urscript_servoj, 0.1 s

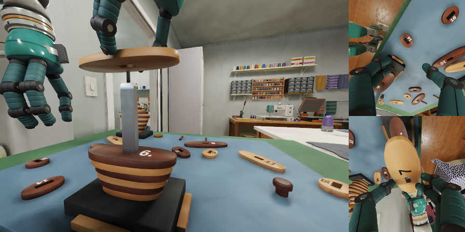R joints 133 56 -78 117 112 -57 -64, 381 71 1114, 12 52 -85, -92 38 10, 46, tips 0 -32 145, 12 36 147, -12 25 146. L joints 95 85 -56 119 -71 89 78, 422 234 1014, 2 -16 -99, 94 33 -3, 65, tips 0 42 146, 12 -40 146, -12 -40 147. Torso joints 433. Base. Head 0 5. Camera 195 0 1034, 100 0 -9, 0 -100 0
servoj([2.3163, 0.9782, -1.3553, 2.0384, 1.9567, -0.9954, -1.1184]) # right
rq_move(162) # right
set_thumb([0.000, -0.032, 0.145]) # right
set_index([0.012, 0.036, 0.147]) # right
set_middle([-0.012, 0.025, 0.146]) # right
servoj([1.6614, 1.4897, -0.9766, 2.0697, -1.2398, 1.5594, 1.3583]) # left
rq_move(124) # left
set_thumb([0.000, 0.042, 0.146]) # left
set_index([0.012, -0.040, 0.146]) # left
set_middle([-0.012, -0.040, 0.147]) # left
set_torso([0.433])
set_base([0.000, 0.000, 0.0000])
set_head([-0.0002, 0.0874])

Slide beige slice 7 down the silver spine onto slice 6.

servoj([2.3014, 0.9780, -1.3583, 2.0415, 1.9470, -0.9887, -1.1303]) # right
rq_move(193) # right
set_thumb([0.000, -0.026, 0.144]) # right
set_index([0.012, 0.027, 0.145]) # right
set_middle([-0.012, 0.026, 0.145]) # right
servoj([1.6611, 1.4907, -0.9764, 2.0703, -1.2395, 1.5591, 1.3580]) # left
rq_move(123) # left
set_index([0.012, -0.041, 0.146]) # left
set_head([-0.0003, 0.0903])
